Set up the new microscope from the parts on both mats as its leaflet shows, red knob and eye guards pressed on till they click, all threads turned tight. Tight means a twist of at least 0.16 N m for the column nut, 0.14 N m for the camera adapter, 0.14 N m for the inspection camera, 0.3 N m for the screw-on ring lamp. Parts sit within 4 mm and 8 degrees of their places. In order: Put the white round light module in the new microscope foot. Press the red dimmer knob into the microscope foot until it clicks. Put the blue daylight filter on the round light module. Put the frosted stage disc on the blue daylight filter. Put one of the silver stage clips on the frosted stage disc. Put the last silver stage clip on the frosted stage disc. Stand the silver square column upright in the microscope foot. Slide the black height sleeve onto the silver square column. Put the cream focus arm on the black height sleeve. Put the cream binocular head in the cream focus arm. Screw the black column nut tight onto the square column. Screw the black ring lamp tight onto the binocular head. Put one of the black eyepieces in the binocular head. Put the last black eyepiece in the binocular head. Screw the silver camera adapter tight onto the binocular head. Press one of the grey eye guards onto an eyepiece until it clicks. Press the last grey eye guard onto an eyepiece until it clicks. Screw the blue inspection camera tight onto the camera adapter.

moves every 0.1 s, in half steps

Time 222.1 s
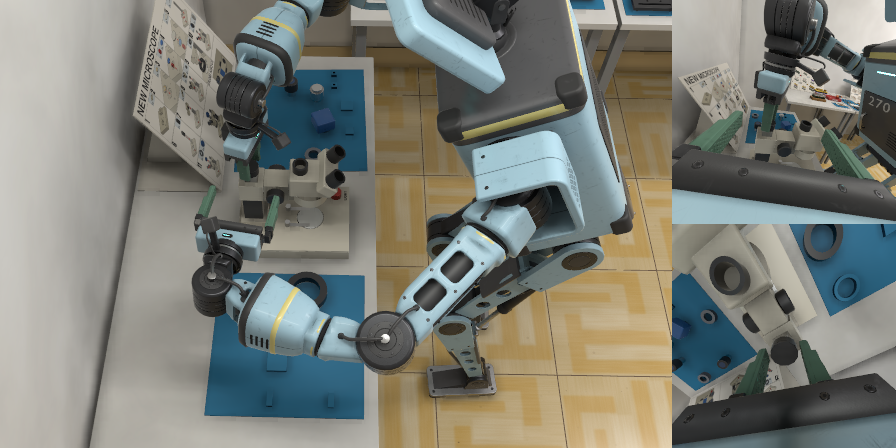C556 R456842512500600501476501403043e496780578 L458822482520509598598500480109e520817403

R500500500500402500500
R500500500500440500500
R500500500500480500500
hold
R500500500500500500494
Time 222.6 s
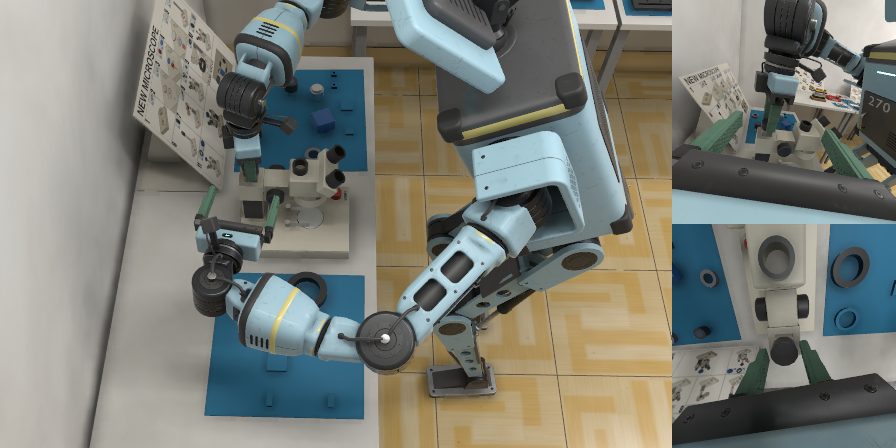C556 R456842512500600501514501401043e496781578 L458822481520509598598500480109e520817403

hold
R500500500500500500494
hold
R500500500500508500494
R500500500500546500500e502486496
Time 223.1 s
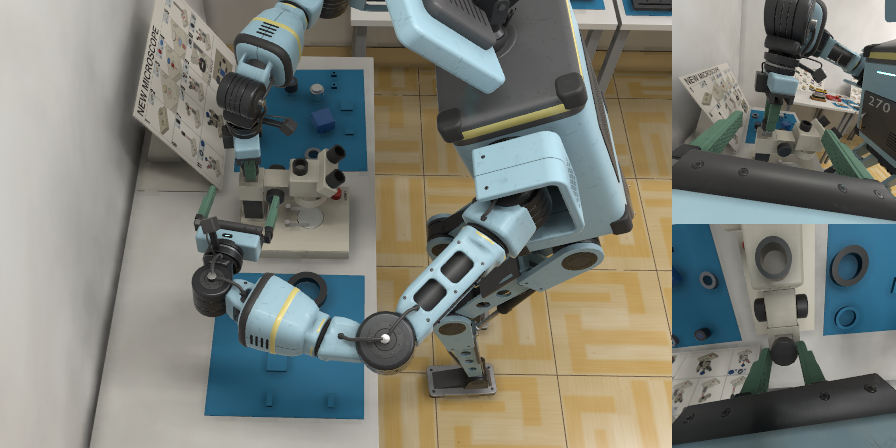C556 R456842512500600501499501400035e496780578 L458822482520509598598500480109e520817403

R500500500500584500500
R500500500500600500500
R500500500500604500500
R500500500500606500500
R500500500500606500500
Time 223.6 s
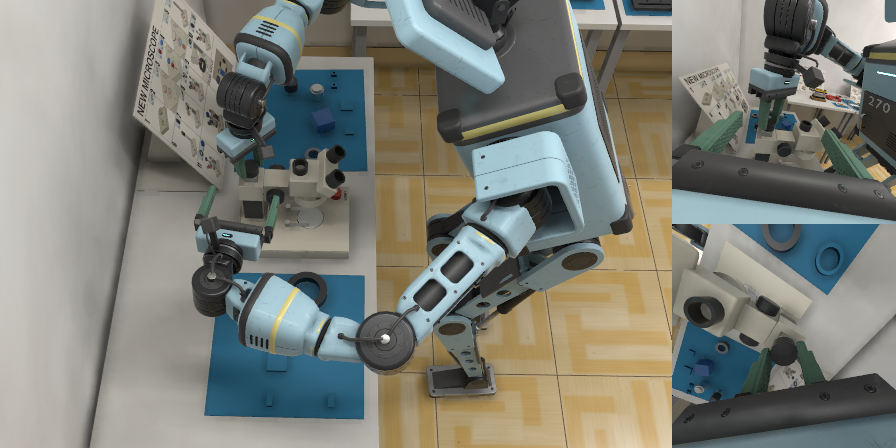C556 R456842512500600500421500438035e496778577 L458822481520509598598500480109e520817403

R500500500502606499500
R500500500502604499500
R500500500500604500500
R500500500500606500500e504480492
R500500500500606500500
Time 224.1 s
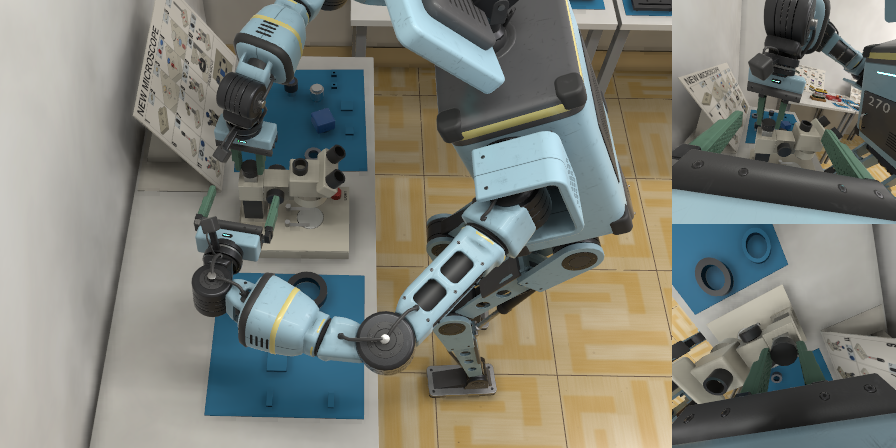C556 R456842512500600501406499533035e497775576 L458822482520509598598500480109e520817403

R500500500500606500500
R501500502500604500500
R500500500500604500500
R500500500500606500500
R500500500500606500500
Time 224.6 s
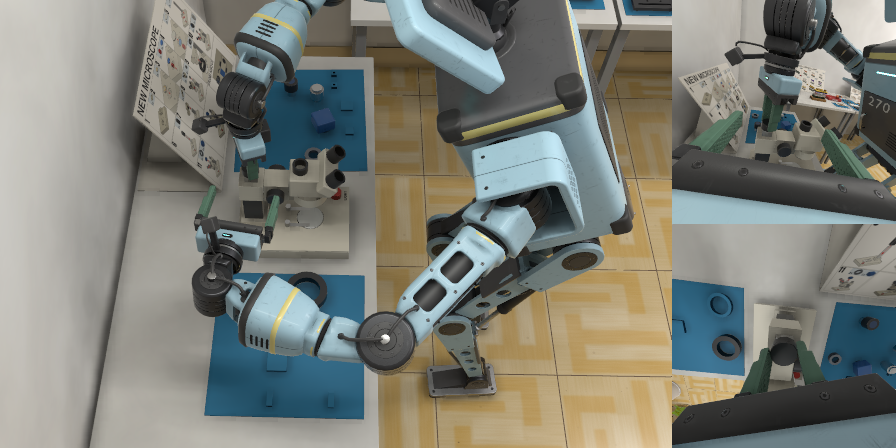C556 R456842512500600501478499598035e498772575 L458822481520509598598500480109e520817403

R500500500500604500500
R500500500500604500500
R500500500502604499500e510480486
R501500502502606499500
R501500502502606499500
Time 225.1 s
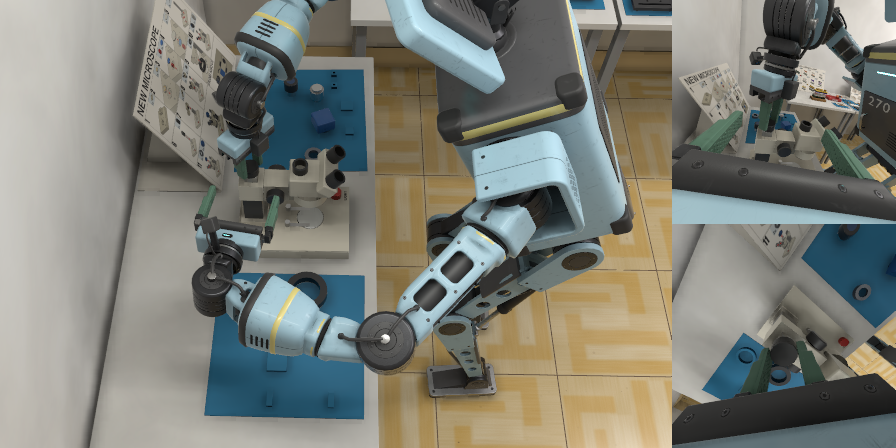C556 R456842512500600500571500571035e500767573 L458822481520509598598500480109e520817403

R500500500502604499500
R500500500502604499500
R500500500500606500500
R501500502500604500500
R500500500502596499500
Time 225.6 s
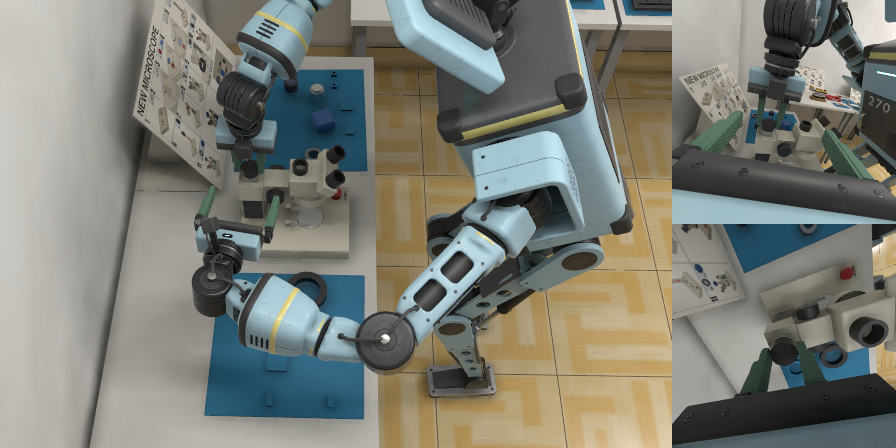C556 R456842512500600501596501471035e502762568 L458822481520509598598500480109e520817403

R500500500502562499500
hold
hold
hold
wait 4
R500500500500500500510
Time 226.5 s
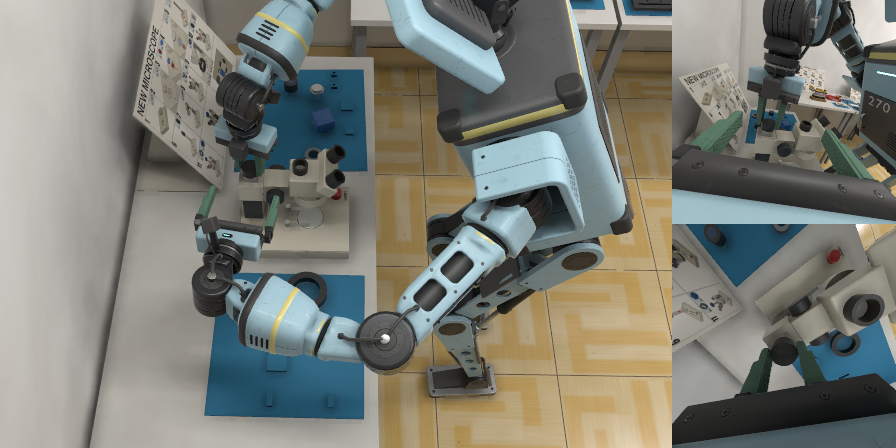C556 R456842512500600501593501462035e503762568 L458822481520509598598500480109e520817403

R500500500500500500508
hold
hold
R500502500500476500500
R500502500500434500500
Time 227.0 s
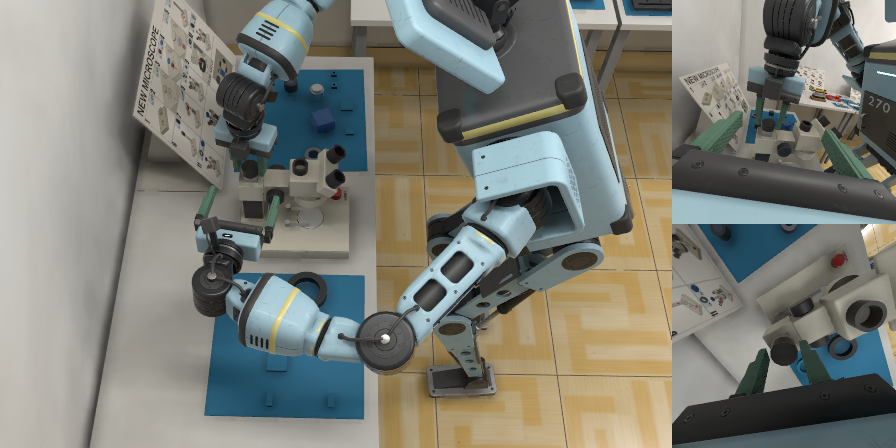C556 R456842512500600501597501476043e502762568 L458822481520509598598500480109e520817403

R501500502500408500500
R500498500500400500500
R500500500502398499500e493514507
R500500500502398499500
R500500500500398500500
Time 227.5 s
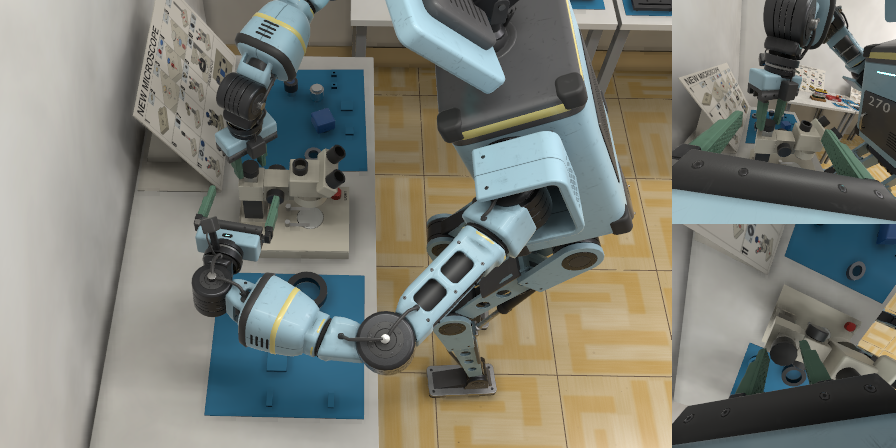C556 R456842512500600501575500566043e500766572 L458822481520509598598500480109e520817403

R498500501500398500500
R500500500502398499500
R500500500502398499500
R500500500500398500500
R500500500500398500500e495510503
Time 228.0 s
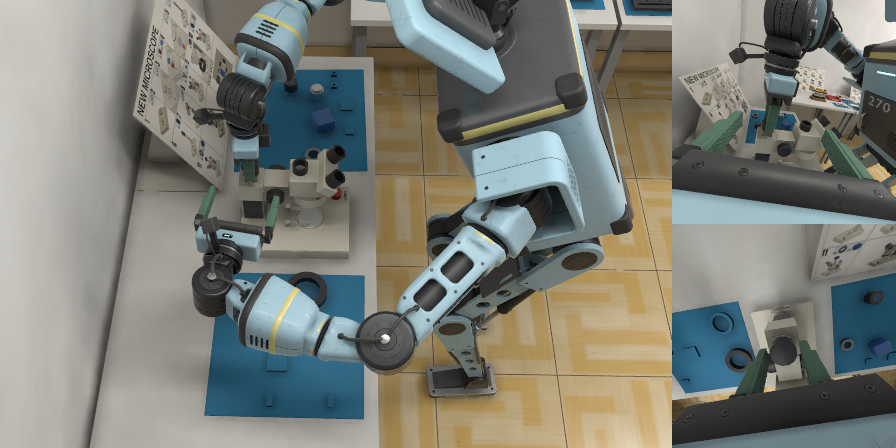C556 R456842512500600501487499599043e498771575 L458822481520509598598500480109e520817403

R500500500500398500500
R500500500500396500500
R500500500502398499500
R500500500502398499500
R500502500500398500500
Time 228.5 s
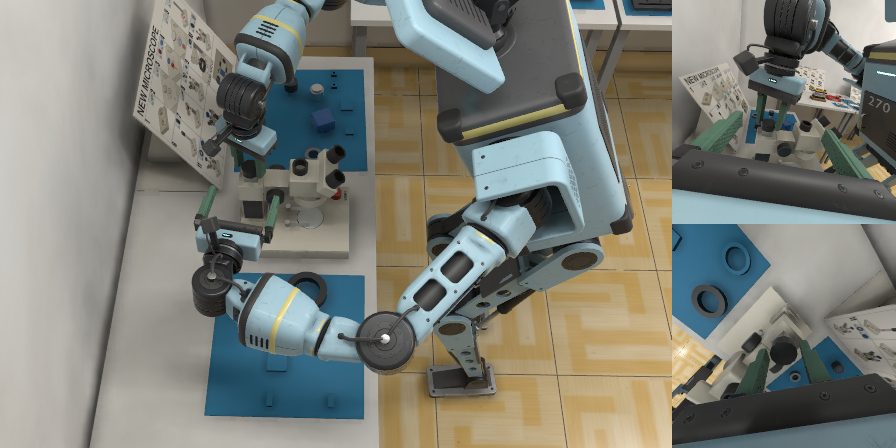C556 R456842512500600501410499544043e497775576 L458822481520509598598500480109e520817403

R500500500500398500500
R500500500502398499500e499508503
R500500500502398499500
R499500498499398498500
R500500500499398498500
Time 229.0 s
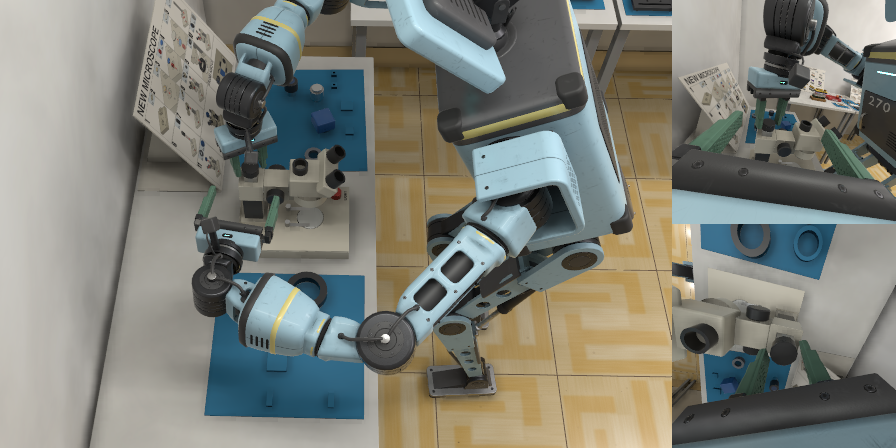C556 R456842512500600501414500450043e496778577 L458822481520509598598500480109e520816403

R500500500500398500500
R500500500501398502500
R500500500502420499500e501500497
R500500500502462499500
hold
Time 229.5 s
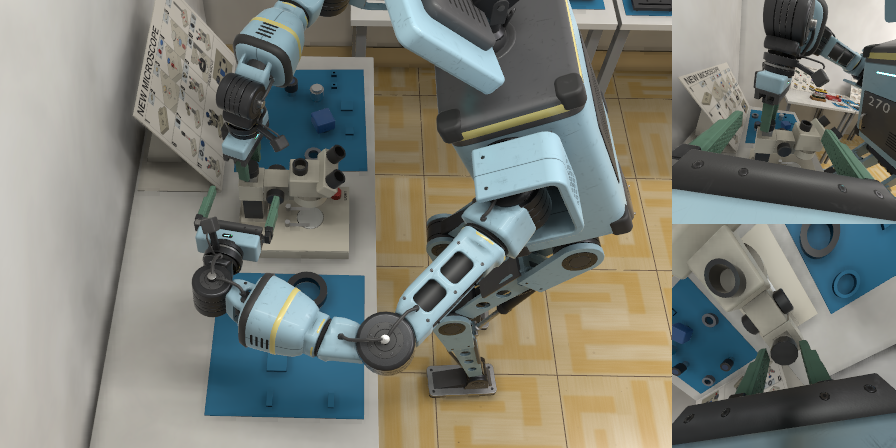C556 R456842512500600501463501407043e496780577 L458822481520509598598500480109e520817403

hold
R500500500500500500494
hold
R500502500500502500494
hold
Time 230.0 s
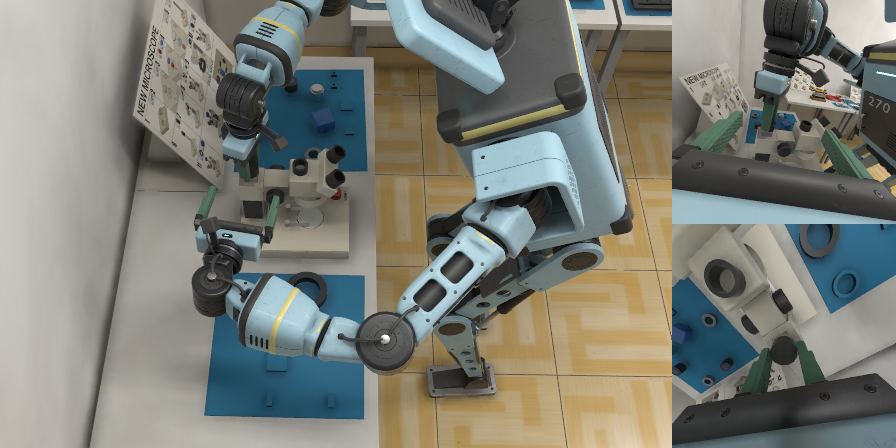C556 R456842512500600501462501408035e496779577 L458822481520509598598500480109e520817403

hold
hold
R500500500500522500494
R500500500500564500500
R500500500498594501500
R500500500498604501500
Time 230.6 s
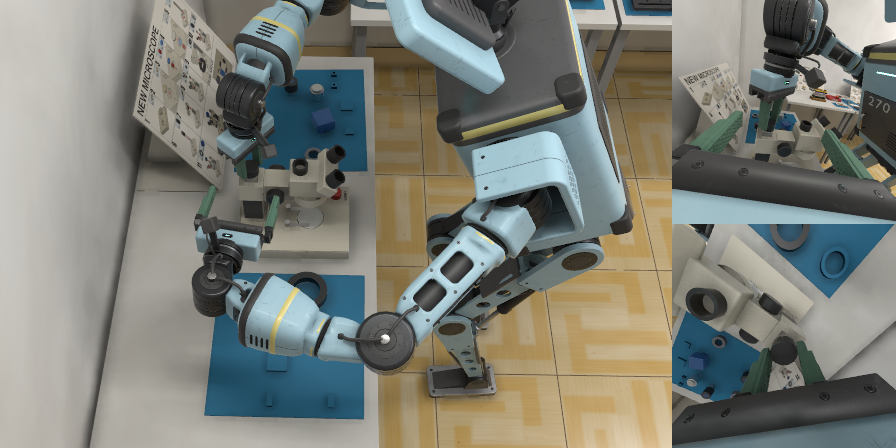C556 R456842512500600501427501431035e496779577 L458822482520509598598500480109e520817403

R500500500500604500500
R500500500500602500500
R500500500500602500500
R500500500500604500500e504480492
R500500500500604500500
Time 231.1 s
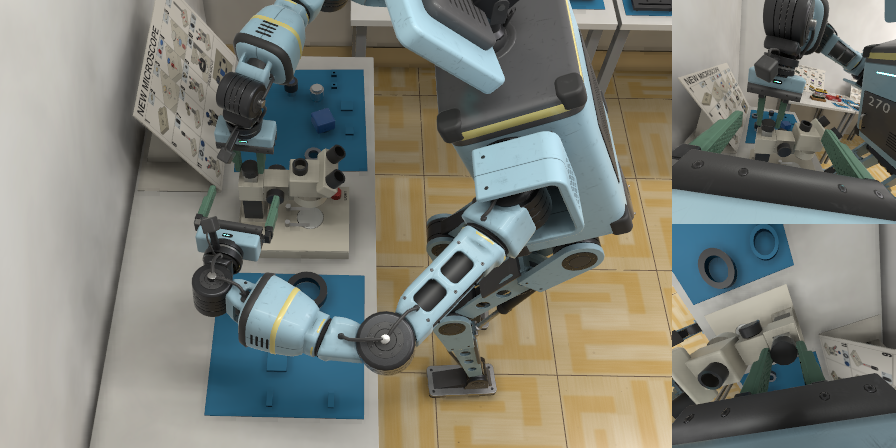C556 R456842512500600501403500523035e497776576 L458822482520509598598500480109e520817403

R500500500500604500500
R500500500500604500500
R500500500500602500500
R500500500500602500500
R500500500501604502500
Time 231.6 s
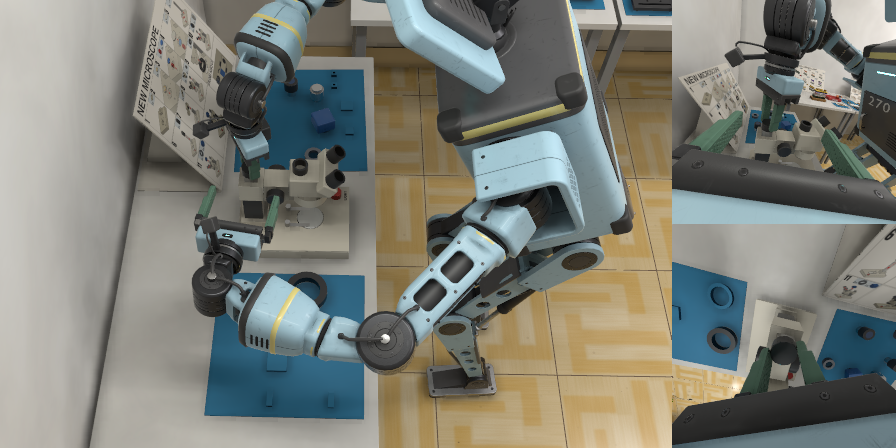C556 R456842512500600500466500594035e498772575 L458822481520509598598500480109e520817403

R498500501500604500500
R498500501502602499500
R498500501503602501500e510480486
R498500501501604502500
R498500501501604502500
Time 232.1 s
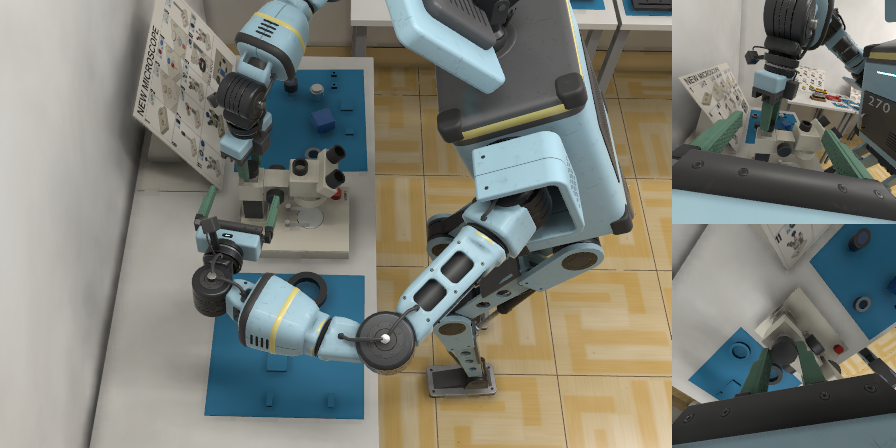C556 R456842512499600500560500580035e499768573 L458822481520509598598500480109e520817403

R498500501502604499500
R500500500500580500500
R500500500500540500500
R500500500
hold
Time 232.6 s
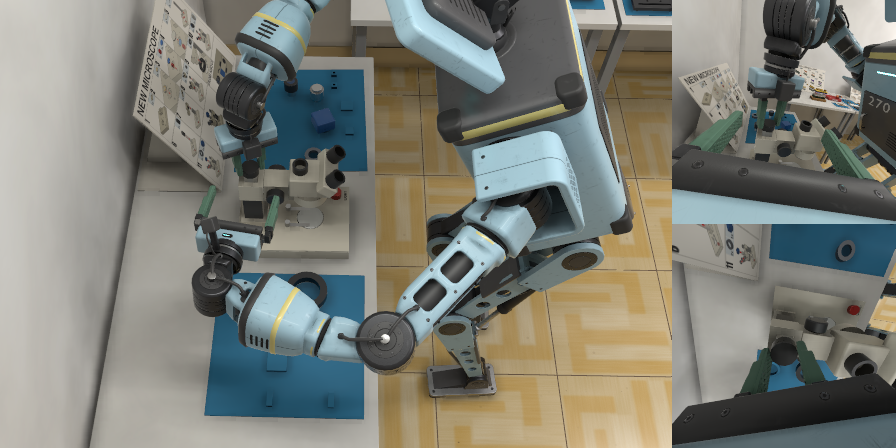C556 R456842512500600501593500536035e500766571 L458822481520509598598500480109e520817403

hold
R500500500500502500511
hold
hold
R500500500500500500500
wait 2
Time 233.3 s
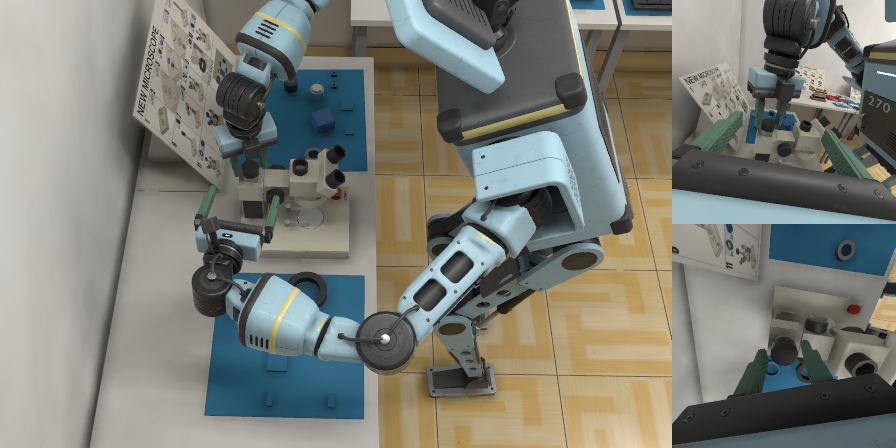C556 R456842512500600501593500536046e500766571 L458822481520509598598500480109e520817403

R500484500 L503496498497496499500
R499470503500494500503 L509498496496490501496
R499464513503472501500 L522522490493476500500
R496470527504446502500 L535556484488464501500
R493484536504428502500 L545582477486456500500
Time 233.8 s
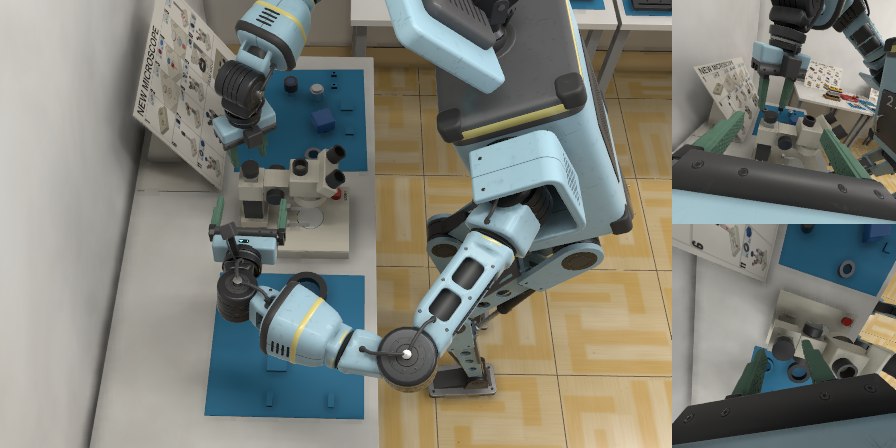C556 R456835515499600502583500555049e501763574 L463827479503515599600499497105e531816394

R491500540505418504500 L550600473484450498500
R489512541503414505500e496500544 L551608472483448497500
R489516541502412506500 L550608473482448495500
R489520544502412506500 L549612472483450492500
R491522540502416506500 L547606473486454493500
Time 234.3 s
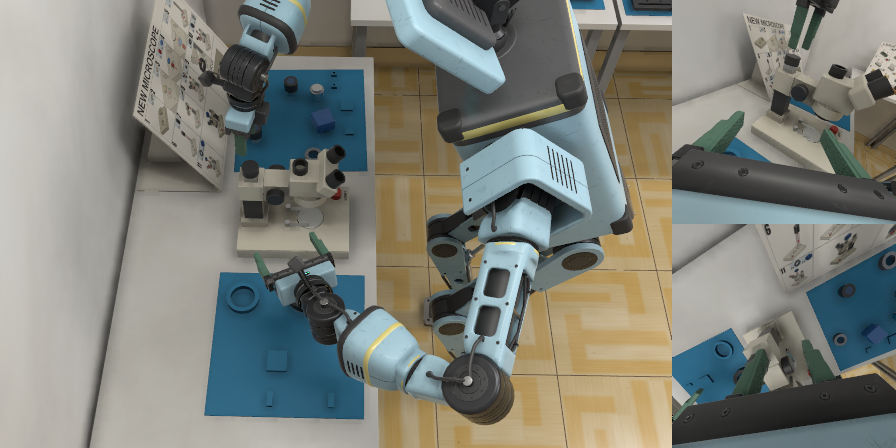C556 R453838527492600501517500599049e500764588 L477856472458531585590499544105e557813381

R491520533501428504500 L536588478488462493500
R492516524499442503500 L528570484493472493500
R494514523499448503500 L525562488494478495500
R495520528498440504500 L521554488494482495500
R494524533496426505500e501520548 L513542494497486495500
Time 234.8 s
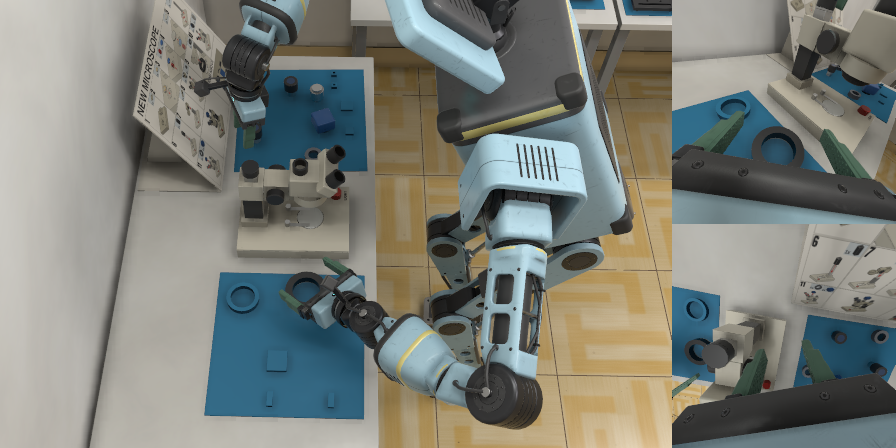C556 R452843535490599495456500590049e499769599 L485876468439540569575499567105e567820382

R491528537496416505500 L505528497499492498500
R493530539496414505500
R493530539495412503500
R495532539494412502500
R495534539494414502500
